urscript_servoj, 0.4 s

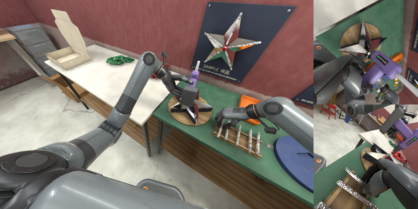R joints 14 73 -17 119 98 -66 -40, 483 -252 858, -1 0 -100, 29 96 0, 7, tips 17 33 124, 24 58 125, 6 57 125, -14 58 121. L joints 37 14 -10 106 78 -99 136, 547 -43 1026, -16 -99 3, -7 4 100, 39, tips 17 -23 123, 27 -88 125, 6 -67 125, -15 -70 121. Torso joints 591. Base. Camera 127 18 1343, 65 15 -75, 23 -97 0
servoj([0.2464, 1.2723, -0.2926, 2.0739, 1.7075, -1.1536, -0.7019]) # right
rq_move(235) # right
set_thumb([0.017, 0.033, 0.124]) # right
set_index([0.024, 0.058, 0.125]) # right
set_middle([0.006, 0.057, 0.125]) # right
set_ring([-0.014, 0.058, 0.121]) # right
servoj([0.6515, 0.2446, -0.1704, 1.8434, 1.3574, -1.7266, 2.3658]) # left
rq_move(153) # left
set_thumb([0.017, -0.023, 0.123]) # left
set_index([0.027, -0.088, 0.125]) # left
set_middle([0.006, -0.067, 0.125]) # left
set_ring([-0.015, -0.070, 0.121]) # left
set_torso([0.591])
set_base([0.000, 0.000, 0.0000])

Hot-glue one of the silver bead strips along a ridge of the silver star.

servoj([0.2834, 1.3163, -0.2173, 2.0987, 1.7833, -1.2165, -0.6535]) # right
rq_move(255) # right
set_thumb([0.018, 0.050, 0.118]) # right
set_index([0.024, 0.051, 0.122]) # right
set_middle([0.006, 0.054, 0.123]) # right
set_ring([-0.013, 0.052, 0.120]) # right
servoj([0.6513, 0.2423, -0.1755, 1.8409, 1.3529, -1.7210, 2.3635]) # left
rq_move(191) # left
set_thumb([0.018, -0.034, 0.121]) # left
set_index([0.027, -0.082, 0.125]) # left
set_middle([0.006, -0.059, 0.122]) # left
set_base([0.000, 0.000, 0.0001])
